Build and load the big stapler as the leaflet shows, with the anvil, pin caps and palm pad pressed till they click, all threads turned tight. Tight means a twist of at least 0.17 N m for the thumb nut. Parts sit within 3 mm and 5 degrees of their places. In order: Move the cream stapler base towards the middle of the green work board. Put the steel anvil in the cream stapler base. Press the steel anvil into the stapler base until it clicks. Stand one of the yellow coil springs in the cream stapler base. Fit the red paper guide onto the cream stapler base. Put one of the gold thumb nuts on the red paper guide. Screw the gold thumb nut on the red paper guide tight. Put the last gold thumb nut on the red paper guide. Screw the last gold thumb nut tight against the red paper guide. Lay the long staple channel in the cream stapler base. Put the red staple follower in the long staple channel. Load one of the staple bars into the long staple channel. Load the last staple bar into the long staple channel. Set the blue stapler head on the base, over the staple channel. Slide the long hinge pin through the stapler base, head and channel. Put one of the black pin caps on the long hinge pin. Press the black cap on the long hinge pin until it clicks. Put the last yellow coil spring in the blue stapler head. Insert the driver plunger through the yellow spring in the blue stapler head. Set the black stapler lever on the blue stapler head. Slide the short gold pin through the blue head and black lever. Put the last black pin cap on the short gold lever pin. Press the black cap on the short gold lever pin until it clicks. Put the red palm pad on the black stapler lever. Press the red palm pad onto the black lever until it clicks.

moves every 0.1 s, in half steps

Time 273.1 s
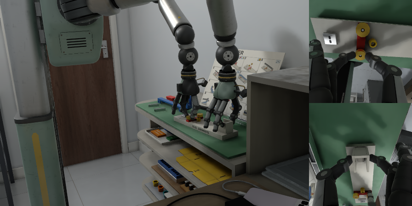C515 R562586509499600500415499447030t500476644i523578645m500524646r477578645e539469453 L531589546498600498550499414018t500519644i523414642m500483646r477419644e507465597

L497498499498612497500r500502501e501502494
L497498499498612497500e501508502
L498498501498612497500e501504497
L498498501498612497500e501500497
L498496501498608497500
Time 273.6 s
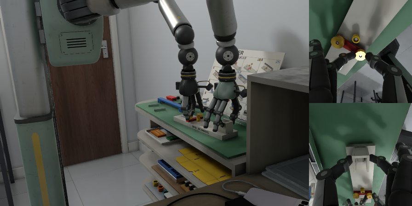C515 R562586509499600500415499447030t500476644i523578645m500524646r477578645e539469453 L531589546498600498442497419018t500519644i523414642m500483646r477421645e507465596

L498498501499588498500
L498498501499564498500
L498496501499534498500
hold
hold
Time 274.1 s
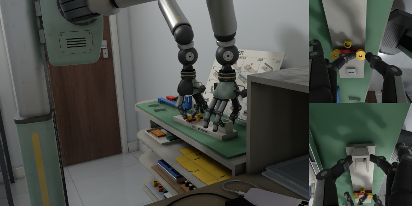C515 R562586509499600500415499447030t500476644i523578645m500524646r477578645e539469453 L531589546498600498410497456018t500519644i523414642m500483646r477421645e507461594

Lt500492497i500498499m500513495r500501500
L498498501500498500500t500497499i500499500m500504499r500501500
Lt500501500m500499500r500499500
L498496501500496500500i500501501r500499500
L498492501500484500500m500499500
